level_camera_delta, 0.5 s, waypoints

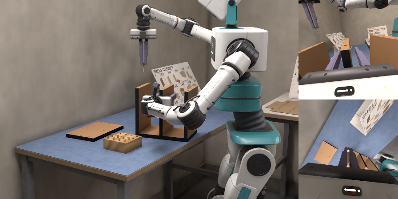R -28 283 2256, 1 100 0, 100 -1 -7, 8. L 88 417 2052, 36 0 93, 93 0 -36, 56. Base. Camera 605, 0 21 98, 100 0 0

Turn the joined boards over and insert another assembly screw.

R500500500500500500492 L500576500500500500500 B500500500
